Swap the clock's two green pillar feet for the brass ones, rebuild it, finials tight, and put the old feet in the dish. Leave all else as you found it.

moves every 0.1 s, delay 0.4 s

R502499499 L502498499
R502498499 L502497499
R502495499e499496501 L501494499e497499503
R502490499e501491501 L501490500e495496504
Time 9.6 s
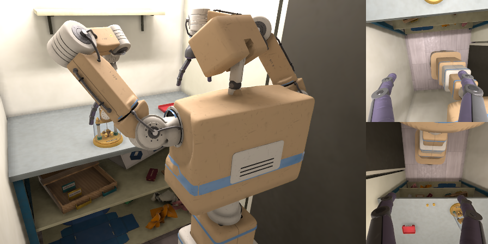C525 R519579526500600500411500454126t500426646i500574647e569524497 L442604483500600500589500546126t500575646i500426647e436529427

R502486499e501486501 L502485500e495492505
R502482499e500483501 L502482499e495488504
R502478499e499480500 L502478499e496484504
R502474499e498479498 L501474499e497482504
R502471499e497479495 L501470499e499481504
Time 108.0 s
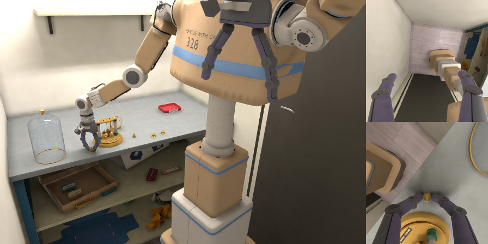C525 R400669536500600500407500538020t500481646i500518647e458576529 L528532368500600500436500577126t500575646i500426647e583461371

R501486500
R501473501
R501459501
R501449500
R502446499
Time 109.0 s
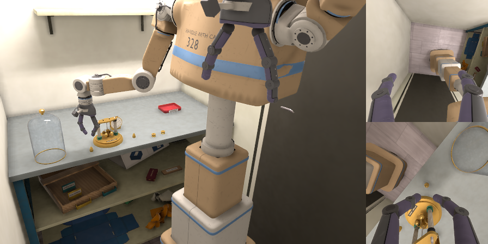C525 R400644536499600500407499537024t500479646i500520647e468581531 L528532368500600500436500577126t500575646i500426647e583461371

hold
hold
Rt500497501i500503501
Rt500484504i500515503
Rt500469504i500534504
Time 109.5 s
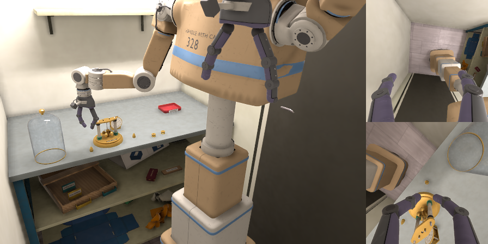C525 R400639536500600500407500537024t500479646i500520647e468581532 L528532368500600500436500577126t500575646i500426647e583461371

Rt500457500i500545500
Rt500463496i500539496
hold
Rt500491497
hold
hold
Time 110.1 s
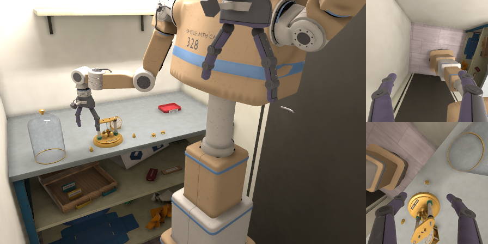C525 R400639536500600500407500537113t500435649i500564650e467580532 L528532368500600500436500577126t500575646i500426647e583461371

hold
R503494505500503500500t500512500i500488500
R506490510500506500500t500513500
R511489518500510500500t500511499i500490499
R514491525500514500500t500507499i500490499
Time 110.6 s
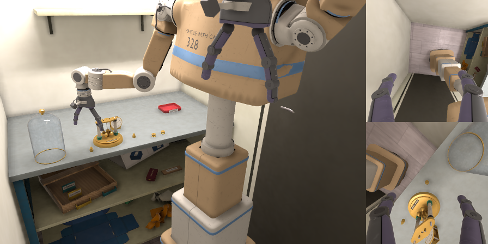C525 R400639536500600500407500537126t500426646i500574647e467580532 L528532368500600500436500577126t500575646i500426647e583461371

R516494529500516500500t500506500i500489500
R517497529500517499500t500505500i500488500
R516499528500516499500t500506500i500488499
R516501529500516500500t500507500i500488495
R516505529501517500500t500508500i500488489
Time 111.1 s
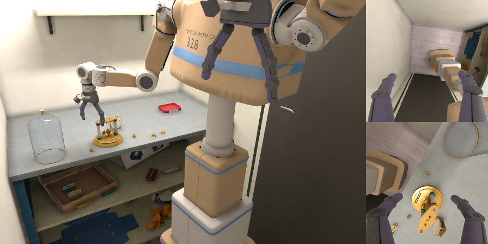C525 R405635546499600500416500555096t500443646i500555647e471582536 L528532368500600500436500577126t500575646i500426647e583461371

R516508526501516500500t500508499i500491489
R512511519500511500500t500508496i500496493
R507512510500506500500t500508493i500497495
R503507504t500509490
R502502501t500504494i500499498
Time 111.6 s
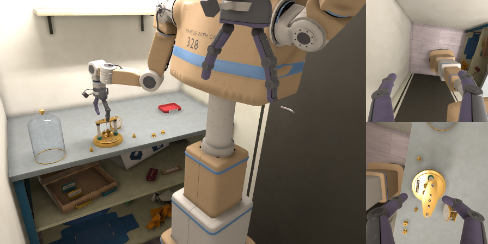C525 R412637561500600500436500577066t500454646i500536637e475582540 L528532368500600500436500577126t500575646i500426647e583461371

Rt500502495
Rt500501497
R501500500t500502498i500499499
R500506500t500502502i500494498
R500511500t500501499i500501500
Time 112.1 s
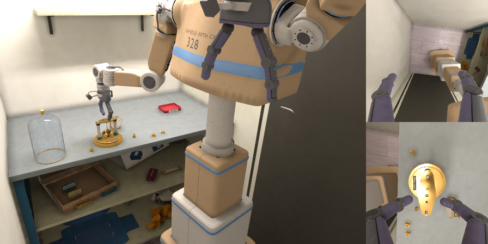C525 R413641564500600500440500580052t500464635i500533632e475582539 L528532368500600500436500577126t500575646i500426647e582461371

R500512500t500501498i500502501
R501509500i500503501
R501504500
hold
hold
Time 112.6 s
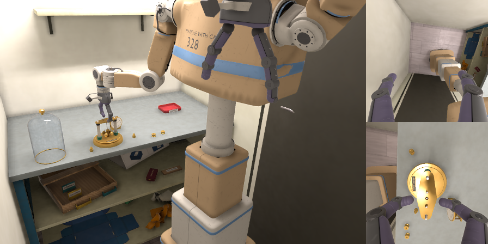C525 R413645564500600500440500580049t500466633i500532632e474582538 L528532368500600500436500577126t500575646i500426647e582461371

Rt500505498i500495498
hold
Ri500496499
Rt500505500i500495500
Rt500507500i500495500
Rt500505500i500495500
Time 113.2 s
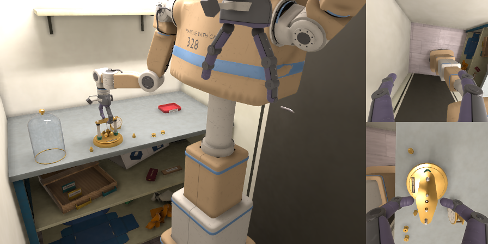C525 R413646564500600500440500580045t500469631i500531631e474582537 L528532368500600500436500577126t500575646i500426647e583461371

Rt500502498i500495498
Rt500508496i500485493
Rt500514492i500477487
Rt500515493i500476487
R501497500t500516492i500476488
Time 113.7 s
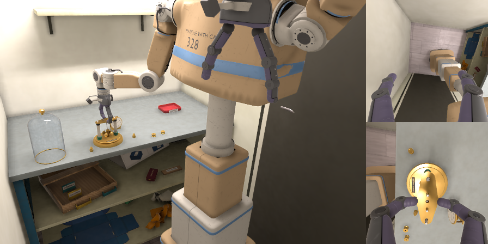C525 R413646564500600500440500580034t500475630i500525630e474582537 L528532368500600500436500577126t500575646i500426647e583461371

R501494501
R501491501
R501488500
R501486500
R502486501
R506486506
R513487513
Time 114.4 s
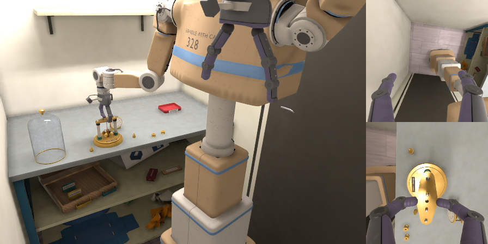C525 R413644564500600500440500580034t500475631i500525630e475582538 L528532368500600500436500577126t500575646i500426647e582461371

R521491522
R530497530
R535503535
R537507536
R534514535
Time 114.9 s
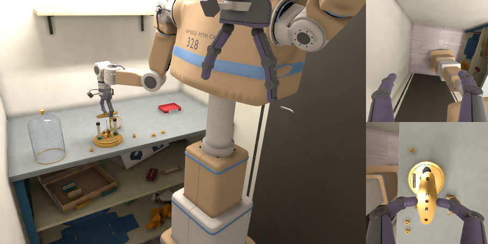C525 R416638567500600500440500580033t500475631i500525630e478583541 L528532368500600500436500577126t500575646i500426647e583461371

R531523531
R525532525
R519540520
R513545513
R508547508
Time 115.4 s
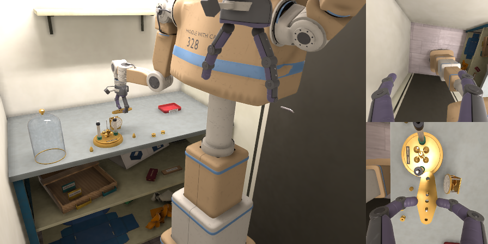C525 R433643586500600499440500580033t500475631i500525630e482584542 L528532368500600500436500577126t500575646i500426647e582461371

R505542504
R502531501
R501521500
R500512499
R500505500
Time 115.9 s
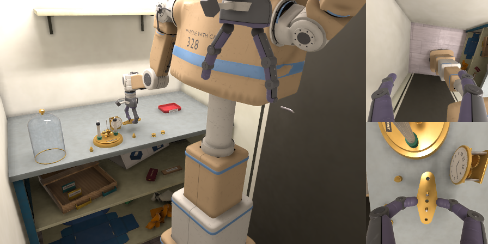C525 R440665594500600499440501580033t500475631i500525630e476582544 L528532368500600500436500577126t500575646i500426647e582461371

hold
R501499500
hold
hold
R501500500t500509496i500487495
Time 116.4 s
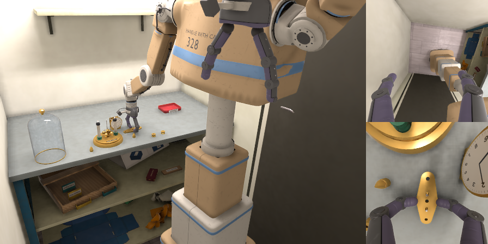C525 R440674594500600500440500580033t500475630i500525630e473581547 L528532368500600500436500577126t500575646i500426647e582461371

Rt500501500i500499500
Rt500498500i500502500
Rt500495500i500504500
Rt500493501i500506500
Rt500494500i500506500
Ri500505500
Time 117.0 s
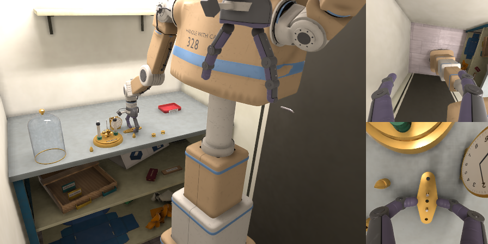C525 R440674594500600500440500580035t500474630i500526630e473581547 L528532368500600500436500577126t500575646i500426647e582461371

Ri500502500
R501494500
R501486500t500501500
R501474500
R501459501i500499501
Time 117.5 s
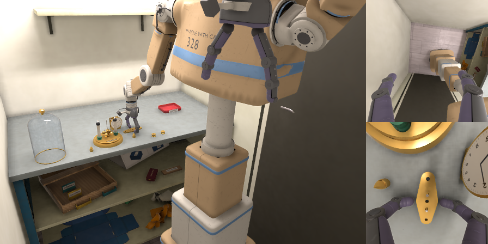C525 R440674594500600500440500580049t500467630i500532630e473581547 L528532368500600500436500577126t500575646i500426647e582461371

R501457500
R501465499i500499500
R501478500
hold
hold
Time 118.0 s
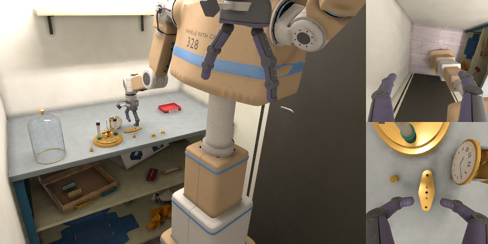C525 R440660594500600500440499580048t500468630i500532631e478583542 L528532368500600500436500577126t500575646i500426647e582461371

hold
R501498500
hold
Rt500495505i500505505
Rt500484514i500519514
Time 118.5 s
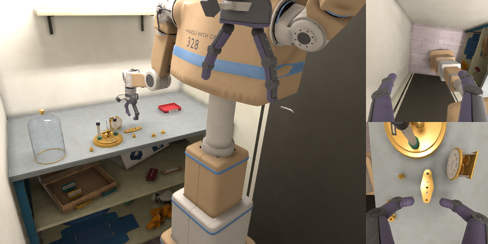C525 R440655594500600500440500580047t500468630i500531631e480583542 L528532368500600500436500577126t500575646i500426647e582461371

Rt500469516i500533516
Rt500469510i500535510
Rt500476502i500523502
Rt500487499
Rt500494499
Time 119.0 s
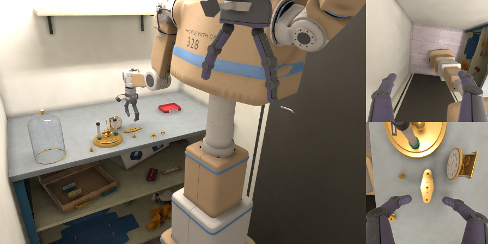C525 R440654594500600500440500580084t500450644i500551644e480583542 L528532368500600500436500577126t500575646i500426647e582461371

Ri500501500
R501498500t500505500i500494500
R499491498t500512500i500488500
R497483494500499500500t500511500i500488500
R489474486t500509499i500489499
R482469476t500507500i500489500
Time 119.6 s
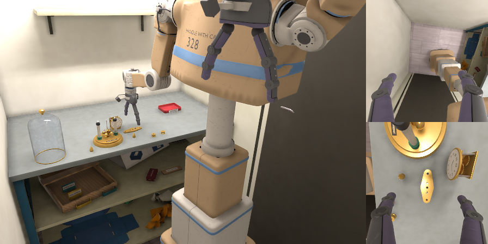C525 R440654594500600500440500580126t500427646i500572647e480583542 L528532368500600500436500577126t500575646i500426647e582461371

R476468469t500506500i500488500
R474471467499499500500t500506500i500488500
R473476467t500507500i500488500
R474482468499499500500t500507500i500488500
R482495477t500508500i500488500
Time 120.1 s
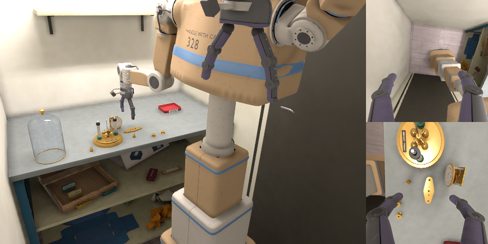C525 R433642584500600501440499580094t500442646i500553647e484584542 L528532368500600500436500577126t500575646i500426647e582461371

R489503487t500508500i500488500
R496505495t500508500i500488500
R500501499500499501500t500508500i500489500
Rt500511500i500495500
Rt500512500i500496500
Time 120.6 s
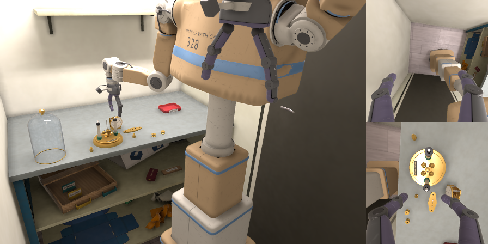C525 R422636571501600500439500579064t500454646i500535647e482583542 L528532368500600500436500577126t500575646i500426647e582461371

Rt500512500
Rt500503499i500493499
Rt500510496i500482494
R501500500t500506498i500493498
Rt500515496i500485494
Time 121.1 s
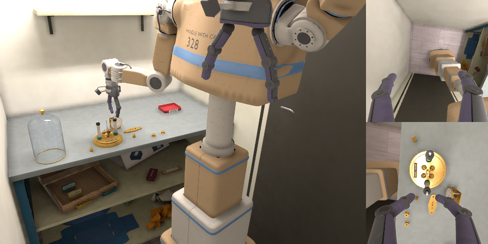C525 R422637570500600500438500578038t500470646i500524647e482584542 L528532368500600500436500577126t500575646i500426647e582461371

Rt500498502i500511503
hold
Rt500493503i500513504
R501501500
R501506501
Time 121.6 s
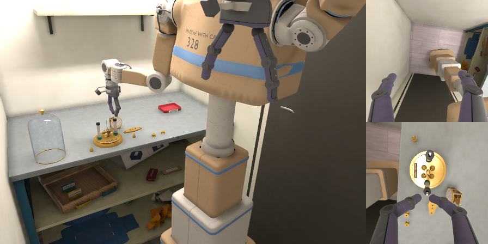C525 R422637570500600500438500578011t500483643i500511643e482584541 L528532368500600500436500577126t500575646i500426647e582461371

R501511501
R501514500
R501513500
R501510500
R501505500
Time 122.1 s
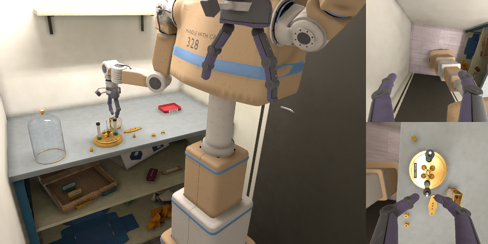C525 R422640570500600500438500578031t500476646i500523646e482584540 L528532368500600500436500577126t500575646i500426647e582461371

hold
hold
hold
Rt500505500i500495500
hold
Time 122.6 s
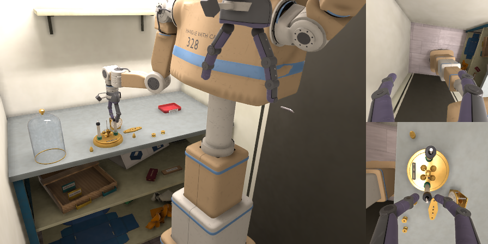C525 R422645570500600500438500578031t500476646i500523646e481584538 L528532368500600500436500577126t500575646i500426647e582461371

Rt500505500i500495500
Rt500505500i500495500
Rt500505500i500495500
Rt500505500i500495500
Rt500503498i500495498
Rt500508497i500488495
Rt500512494i500481491
